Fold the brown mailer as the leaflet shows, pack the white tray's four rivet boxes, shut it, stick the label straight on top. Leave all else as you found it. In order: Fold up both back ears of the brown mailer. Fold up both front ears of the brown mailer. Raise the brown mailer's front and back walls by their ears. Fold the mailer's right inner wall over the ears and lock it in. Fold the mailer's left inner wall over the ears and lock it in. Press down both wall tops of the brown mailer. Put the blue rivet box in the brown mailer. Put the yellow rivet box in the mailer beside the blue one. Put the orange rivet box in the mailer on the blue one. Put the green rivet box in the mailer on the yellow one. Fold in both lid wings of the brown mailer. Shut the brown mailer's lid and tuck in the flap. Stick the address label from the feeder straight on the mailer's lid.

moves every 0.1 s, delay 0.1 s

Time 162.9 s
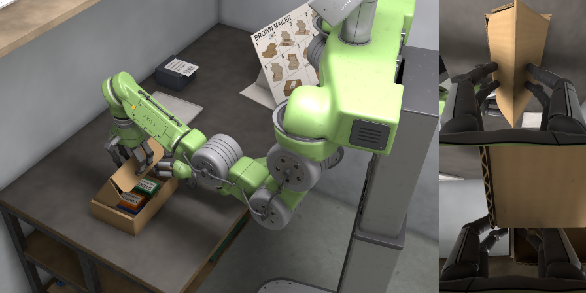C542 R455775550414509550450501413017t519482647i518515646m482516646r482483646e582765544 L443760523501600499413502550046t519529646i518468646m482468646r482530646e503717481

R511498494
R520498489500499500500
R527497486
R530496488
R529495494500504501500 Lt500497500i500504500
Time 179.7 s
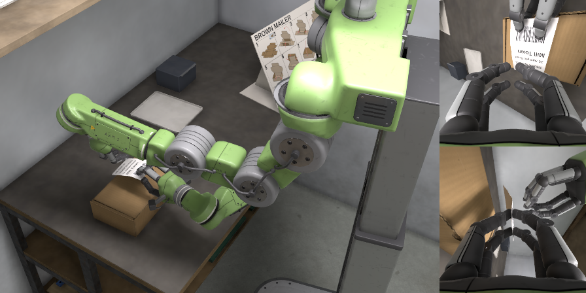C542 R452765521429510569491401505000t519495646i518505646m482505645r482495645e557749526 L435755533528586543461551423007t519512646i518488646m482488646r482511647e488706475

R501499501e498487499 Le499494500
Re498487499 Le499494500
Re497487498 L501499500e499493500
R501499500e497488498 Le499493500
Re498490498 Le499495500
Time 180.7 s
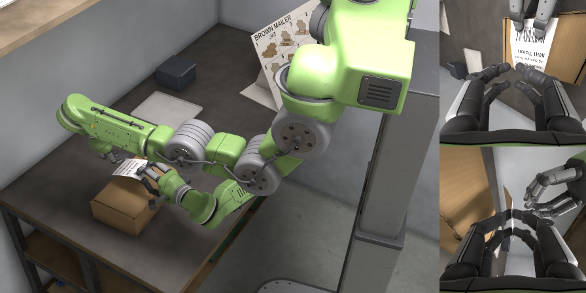C542 R452766521429512569490401507000t519495646i518505646m482505645r482495645e555739524 L435755533528586543461551423007t519512646i518488646m482488646r482511647e488701475

R499518500492502494500 L503507500500505501500
R499515500492501492500 L504515499500509501500
R500510500492500491500 L504520498501513502500
R501506500493500490500 L505523498501515502500
R501504501494500489500 L506524498501515502500
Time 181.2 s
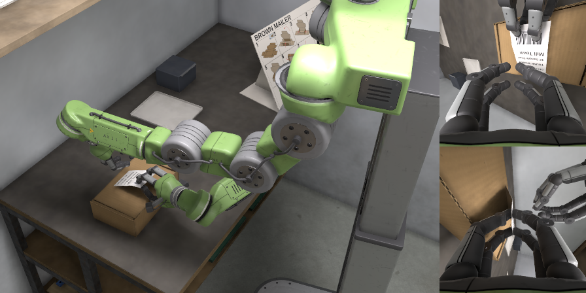C542 R451774521433532568476405521000t519495646i518505646m482505645r482495645e554739524 L436764532534586538447551432007t519512646i518488646m482488646r482511647e486702477

R500503501494500489500 L506525498501514502500
R500503501494500489500 L504525499501511502500
R500501500494500489500 L503525499500507502500
R501501501494500490500 L502522499500503501500
R501501501495500492500 L502518500
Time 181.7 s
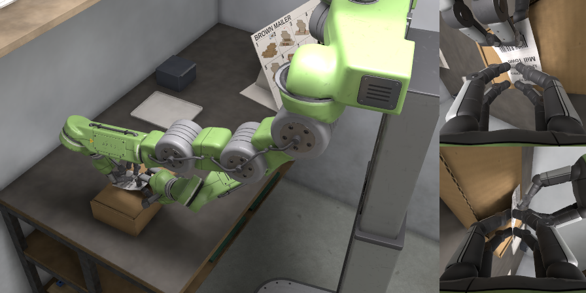C542 R451776521441550563459414530000t519495646i518505646m482505645r482495645e552737525 L438777531538586532435550443007t519512646i518488646m482488646r482511647e483704479

L501513500
R500498500499501499500 L503512500t500503502
R500498500 Lt500507504
L505507500t499510505r500505502
L505507500t499512506r500507502
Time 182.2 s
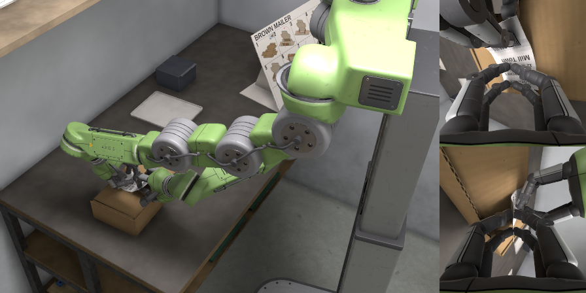C542 R451777521445556562455418534000t519495646i518505646m482506646r482496645e550736525 L437781531538587533434550444000t519504643i518488646m482488646r482506645e480703480

Lt499514506r500508503
Rt500519488i500478487m500477487r500522487 Lt499516507r500510503
Rt500507497i500492497m500492497r500508497 Lt500518507r500510504
Rt500499500i500501500m500501500r500499500 Lt500519508r500511504
Rt500499500i500501500r500499500 Lt500520508r500512504
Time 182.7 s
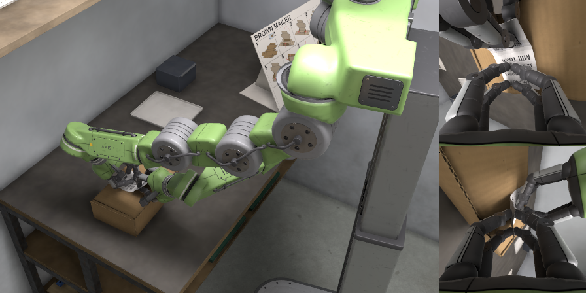C542 R451777521444556562455417534000t519493646i518505646m482506646r482495645e550736525 L437781531538587532434550444000t519504643i518488646m482488646r482507645e480703480

Rt500499499i500502499m500501499r500498499 Lt499521508r500513505
Rt500500499i500503500m500502500r500499499 Lt499522507r500513505
Rt500497499i500507500m500506500r500496499 Lt499523507r500514505
Rt500496499i500507501m500507501r500495500 Lt499524507r500514505
Rt499497499i500506501r500495500 Lt499524507r500515505
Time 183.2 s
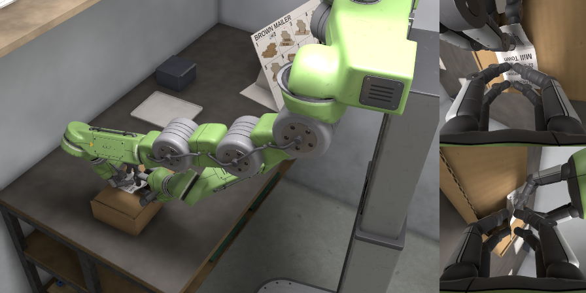C542 R451777522444555562455417534007t519486647i518510646m482510646r482488646e550736525 L437780531538587533434550444003t519507645i518488646m482488646r482508645e481704480

Rt499498499r500496500 Lt499525506r500515505
Ri500502500 Lt499525506r500516505
Rm500501500
Ri500498500m500499500r500501499 Lr500516505
Rt500506498i500492497m500492497r500509497 Lt499524506
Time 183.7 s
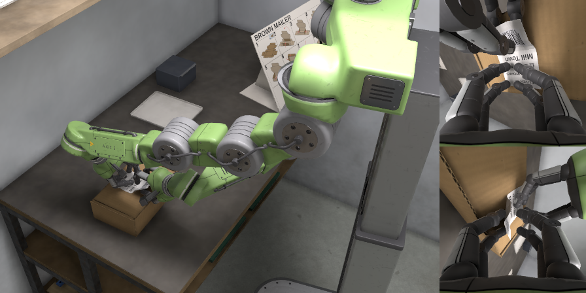C542 R451776521444555562455417534016t518482647i518514646m482514647r482482647e550736525 L437780531538587533434550443005t518509645i518488646m482488646r482510646e480703480

Rt500511496i500485494m500485494r500516494 Lr500517505
Rt500515494i500481491m500481491r500521491
Rt500510496i500489495m500489495r500515493
Rt500506498i500497500m500496499r500509497 Lr500518506
Rt500503500i500502502m500500501r500505499
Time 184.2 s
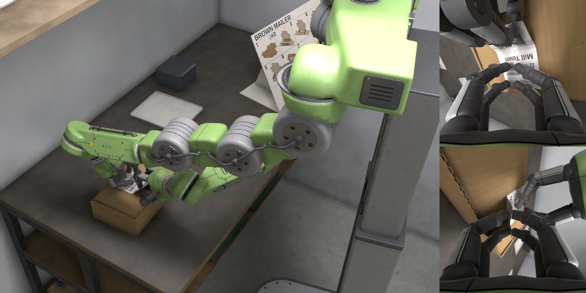C542 R451777522444556562455417534000t518488645i518502642m482503642r482490645e550736525 L437780531538587533434550443005t518509645i518488646m482488646r482510646e481703480

R503497499t500501500i500504502m500502501r500502499
R504496498501500501500t500501500i500504502m500502501r500499500 Lr500519505
R505494497502500502500t500500499i500504502m500504502
R507491497502500503500t500501499i500504501r500500499
R508489496502500503500t500502499i500503501m500504502
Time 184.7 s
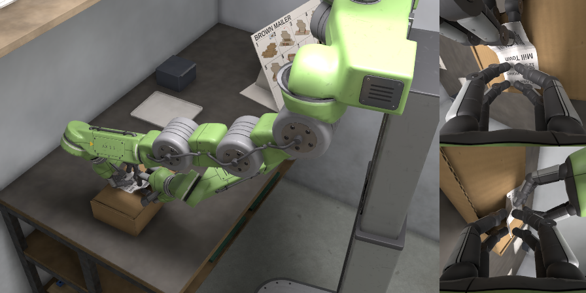C542 R452775521443553563457415532009t519482648i518507645m482507645r482483648e552737525 L437780531538587533434550443006t518510645i518488646m482488646r482509646e481703480

R509487495502500504500i500503501 Lr500521506
R510485494502500504500m500503501r500505498
R512483493503500505500m500502500 Lt499522506r500522506
R516479490504500506500t499507497i500501500
R518478489504500507500r500508497
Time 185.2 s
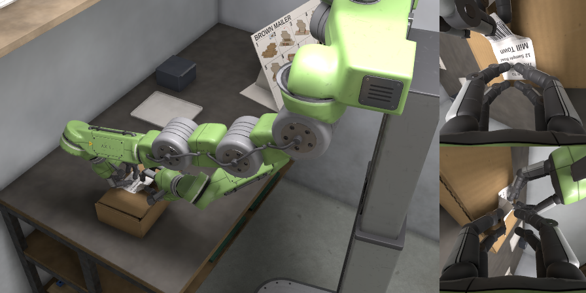C542 R455770519439546565464411528016t519477649i518510646m482511646r482478649e555738525 L437779531538587532434550443004t519508644i518488646m482488646r482510647e480703480

R513483491i500501500 Lr500521505
Lt498526509r500507501
Lt498529510r500488496
R502497499r500508497 Lr500483495
R502499500499499500500t500510497i500498499m500498499r500505498 Lt498531510
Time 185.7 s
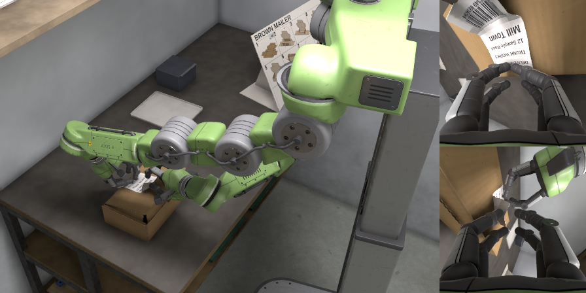C542 R459765517437541566468409526017t519477649i518511646m482511646r482485647e558738525 L437780531539587532435550443000t519504642i518488646m482488646r482518648e480703480

R500504501497495498500 Lt498532510r500493498
R499509503494490496500 Lt498533510
R498512503492487495500m500499500 Lt498533510
R498513504492486494500m500500501r500499501 L503508500t498533509
R498512503491488492500t500507498i500501501m500501501 L502501500t498532508
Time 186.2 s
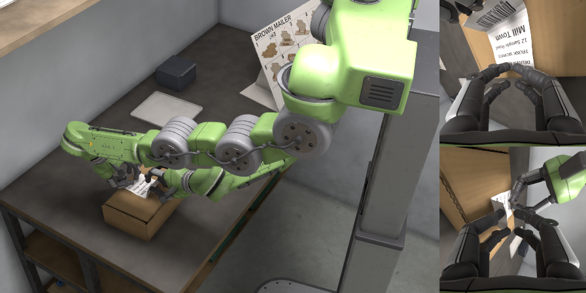C542 R458771518430551550457414528012t518481648i518509645m482509645r482489645e564740532 L438780531538587532435550443005t518509645i518488646m482488646r482512647e480703480

R498511502491490489500t500505498i500506501m500506501r500496501 L502494499t499531507
R498511501492492487500r500497501 L502488498
R500511501493494486500 L502484496500499500500t500519503
R501510501493495487500t500497502 L506488492500494500500t501509501
R501509501494496489500t500495502 L511495488501489501500t501489498
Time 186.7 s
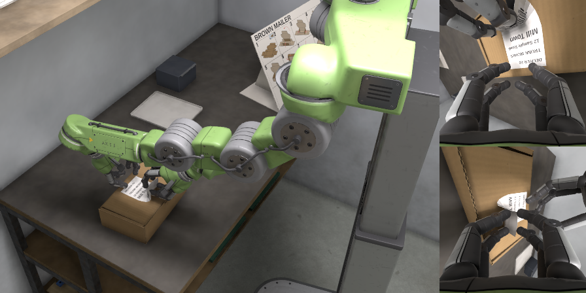C542 R457776518437570532437429532014t519488645i518517647m482515646r482485647e564740535 L437774530538587532436550442032t517536652i518488646m482488646r482512647e482703479

R501505500497497494500 L514499487501487500500t501478496
R501500500499499498500 L513500489500489500500t501479495
Ri500499500 L508500493500494500500t501487496
hold
Lt500498499
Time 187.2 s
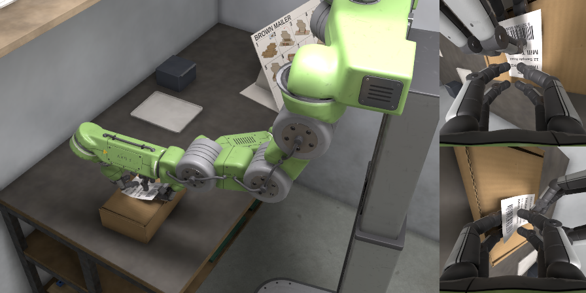C542 R457778518442577527431436533014t519485646i518515646m482515646r482485647e562739535 L442774525531587539446550432009t519513647i518488646m482488646r482512647e494712472

hold
hold
hold
R503499499
L502499500
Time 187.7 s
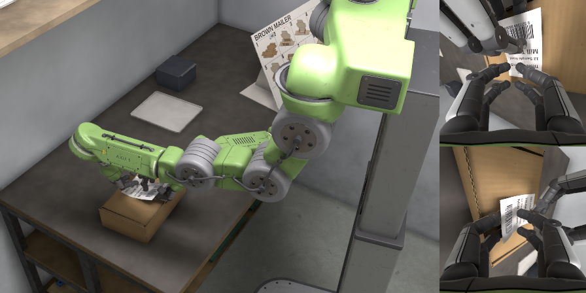C542 R457778518442577527431436533014t519485646i518515646m482515646r482485647e562739535 L442774525531587539446550432008t518512646i518488646m482488646r482512647e494712472

hold
hold
R500500501500495500500 L501506500501499499500
R500500500500491500500 L501511500501497499500
R500500500500489500500 L502514500501496499500
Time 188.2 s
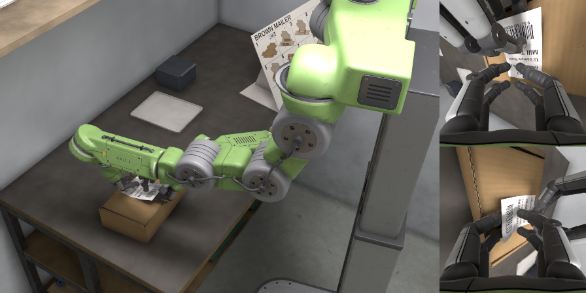C542 R457778518441577524429436530014t519485646i518515646m482515646r482485647e563739536 L442776525532586540447551432008t518512646i518488646m482488646r482512647e494712472

R500499500500489500500 L502515499501497499500
R501500501500493501500 L501513499501497500500
L501511499501497500500t500501501
L502509499r500504502
R500500500 L503508500t500506503r500507503
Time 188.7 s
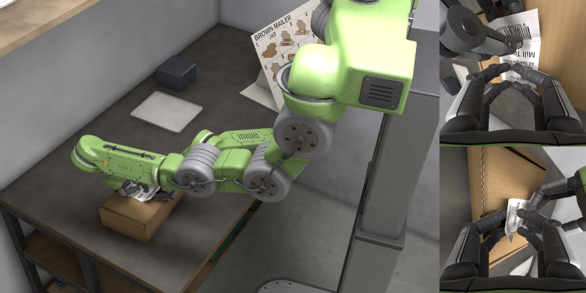C542 R457778518437576517427435521014t519485646i518515646m482515646r482485647e566740538 L441781525530585543451553430002t519506644i518488646m482488646r482505644e494715470

Lt500508504r500509504
R500500501500500499500 Lt500510504r500511504
R502500500500499499500 Lt500511505r500513505
R505500498500499499500 Lt500512505r500514505
R506500498499498498500 Lt500513506r500515506
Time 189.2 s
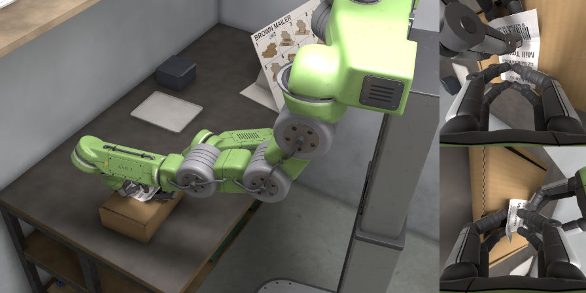C542 R457778517438577516426436520014t519485646i518515646m482515646r482485647e566740538 L441781525530585543451553430002t519506644i518488646m482488646r482505644e494715470

R505499498499498498500 Lt500514506r500516506
R505499498500498498500 Lt500515506r500517506
R505500498 Lt499515506r500518506
R505500498499499498500 Lt499516506r500519506
R505500498499498498500 Lt499517506r500520506
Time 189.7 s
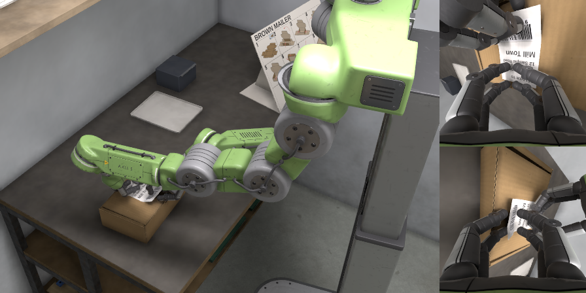C542 R461778516440579514423438518014t519485646i518515646m482515646r482485647e567740538 L442780525530585544451553430003t519508645i518488646m482488646r482507645e493715471

L503509500t499517506
Lt499518506r500521505
Lr500521505
Lt499518505r500521505
Lt499519505r500521505
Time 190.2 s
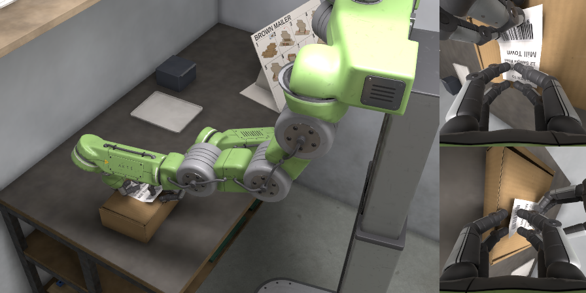C542 R462778515441580513422440517014t519485646i518515646m482515646r482485647e568740538 L442780525530585544451553430005t519509646i518488646m482488646r482509646e493715471

Lr500522505
R498501500
R497502500
Lr500521505
hold
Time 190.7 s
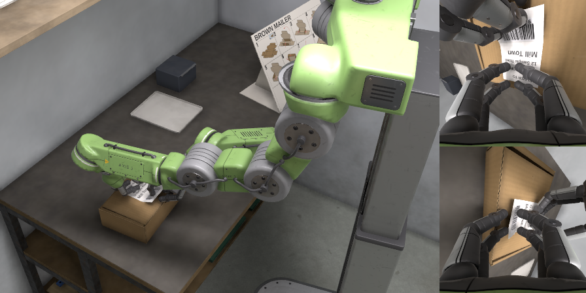C542 R461778515441580513422440517014t519485646i518515646m482515646r482485647e567740538 L442780526529585544451553430006t518511646i518488646m482488646r482511646e494715471

Lr500522505
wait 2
R503500498 Lr500522506
R508499497 Lt499517505
R513497499500501499500
R517494504499502498500
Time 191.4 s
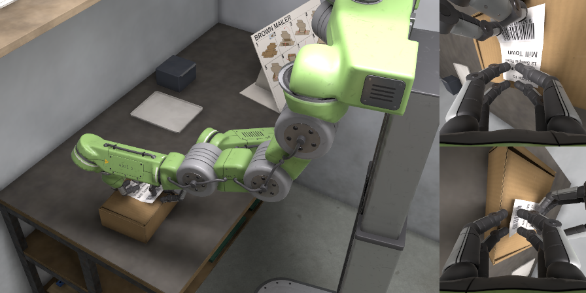C542 R463778515441580513422440517014t519485646i518515646m482515646r482485647e569740539 L442780526529585544451553430007t518511646i518488646m482488646r482511646e494715471

R519489513499503497500 Lt499516504r500523505
R519485523499505497500 L503510498
R519483531500507497500 L505503498
R518482535500508497500 L508495496r500523505
R517481537499509497500 L516491494499499499500t500506502i500501500m500501500r500509503
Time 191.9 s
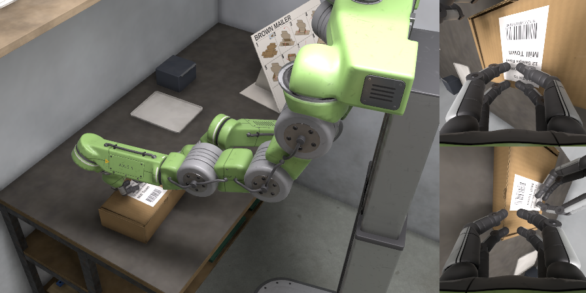C542 R474772523445582516421443524014t519485646i518515646m482515646r482485647e577739542 L442779526529585544451553430011t518515647i518488646m482488646r482515647e494715470

R517482538499510497500 L523489491499497500500t501489497i500508497m500509497r500487496
R517483536500509498500 L530492489498496501500t501477492i500517493m500518492r500471489
R515485533500508498500 L531498489498496501500t501474488i500525487m500525486r500463482
R512488528500507498500 L524508491499497500500t500501501i500493503m500492503r500501501
R508491521500506498500 L514515495
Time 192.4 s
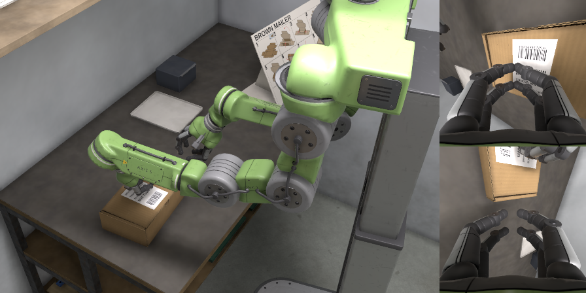C542 R482763543452585522423447537014t519485646i518515646m482515646r482485647e583736544 L453775521526587543455550426000t519508645i518497643m482497643r482508645e509720465

R504496512 L506516497m500492503
L503513499
L502507499
Lt500504501r500504501
Lt500505502r500506502
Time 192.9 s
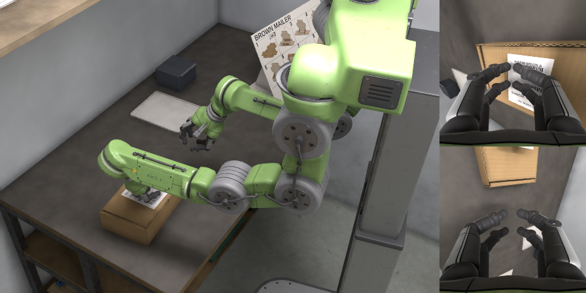C542 R485760549455586524425449541014t519485646i518515646m482515646r482485647e584735544 L457781520525586543456550426003t518507645i518489647m482488646r482507645e512723464

Lt500506502r500507502
Lt500507503r500508503
R500500500 Lt500508503r500508503
Lr500509503
Lt500509503
Lt500509504r500510504
Lt500510504r500510504
Lr500511504
Lt501510504r500511504
R501500499 Lr500511504
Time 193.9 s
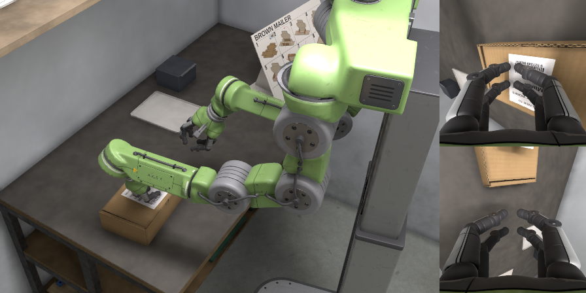C542 R485760549455586524425449541014t519485646i518515646m482515646r482485647e584735544 L457780520525586543455550426005t518509646i518489647m482488646r482509646e512722464

R501499499 Lt501511504r500512504
hold
Lt500511504r500512504
Lt500512504r500513504
hold
Rt500494500i500507500m500506500r500494500 L502503498t500518503i500495500m500495500r500519503
Rt500488500i500512500m500512500r500488500 L502496498t500526502i500489500m500489500r500527502e502502500
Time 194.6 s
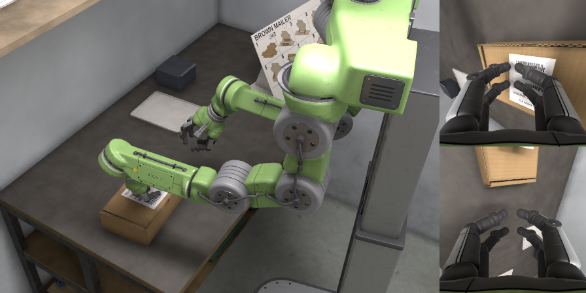C542 R485760549455586524425449541014t519485646i518515646m482515646r482485647e584735544 L457780520525586543455550426006t518511646i518488647m482488646r482510646e512722464

Rt500488500i500512500m500512500r500488500 L502488497t500532501i500484500m500484500r500533501
Rt500493500 L502481497t500528499r500529499
L501473494500499500500r500520498
L501466491500499500500t500497499m500497500r500498499
L501466488500499500500t500485500r500486500
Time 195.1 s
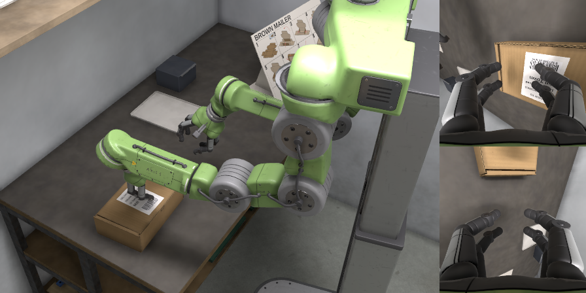C542 R484760549455586524425449541039t519472646i518527646m482528647r482472647e583736544 L457770518525587543456550425057t518546646i518472647m482472646r482546647e513720463

L499468487500498500500t500484500r500483500
L498473488t500490500
L499479490500499499500
L500486494t500498500
L500493497
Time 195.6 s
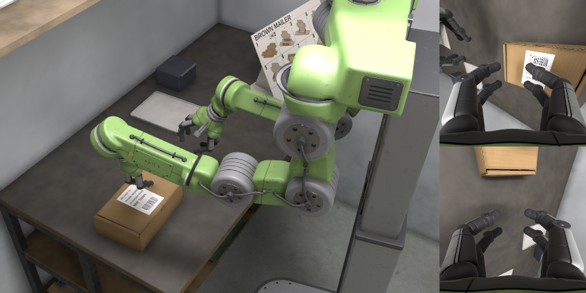C542 R485760549455586524425449541039t519472646i518528646m482528647r482472647e584736544 L456756512524587544458550424041t518529646i518472647m482472647r482529647e514714461

L501498499r500499500
hold
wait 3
R502500500 L500500500
hold
hold
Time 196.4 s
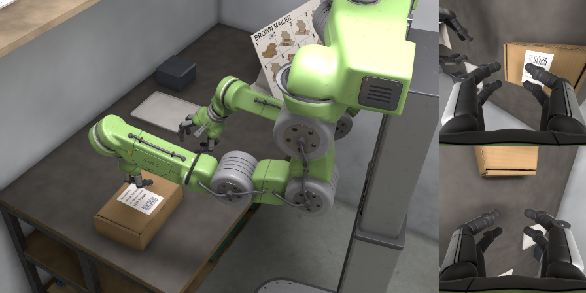C542 R485760549455586524425449541039t519472646i518528646m482528647r482472647e584736544 L456755512524587544459550424040t518528646i518472647m482472647r482528647e513712461

hold
hold
hold
hold
hold
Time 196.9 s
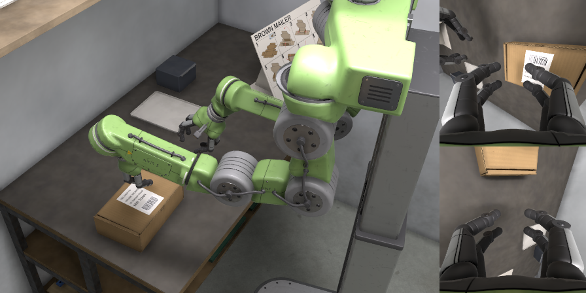C542 R485760549455586524425449541039t519472646i518528646m482528647r482472647e584736544 L456755512524587544459550424040t518528646i518472647m482472647r482528647e513712461

hold
hold
hold
hold
hold
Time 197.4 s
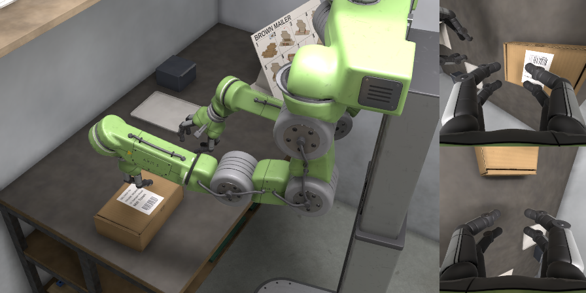C542 R485760549455586524425449541039t519472646i518528646m482528647r482472647e584736544 L456755512524587544459550424040t518528646i518472647m482472647r482528647e513712461

done
